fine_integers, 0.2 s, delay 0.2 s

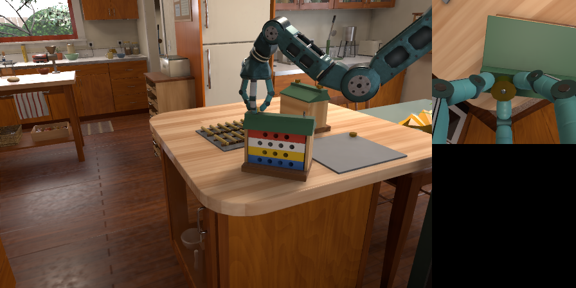R 412 -413 1120, 0 0 -100, -37 93 0, 27, tips 0 -22 152, 18 11 152, -19 11 152. Base. Camera 886 432 1377, -34 -87 -37, -92 38 -3
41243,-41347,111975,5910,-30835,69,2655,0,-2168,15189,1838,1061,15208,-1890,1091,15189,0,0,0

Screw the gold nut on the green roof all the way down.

41307,-41317,111989,-6630,-30707,0,762,0,-284,14235,-560,-353,13736,564,-298,13728,-19,0,-1
